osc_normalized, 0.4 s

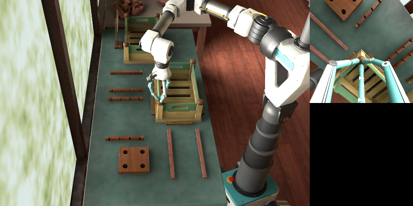R 460 -279 153, 1 0 -100, -7 -100 0, 10, tips 0 -14 199, 8 5 199, -9 5 199. Base. Camera 949 829 1328, -27 -65 -71, -93 36 2

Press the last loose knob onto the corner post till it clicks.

[-0.007, -0.006, -0.050, 0.000, 0.000, 0.000, 1.00, 0.000, 0.040, 0.001, -0.026, -0.014, 0.000, 0.023, -0.014, 0.001, 0.000, 0.000, 0.000]
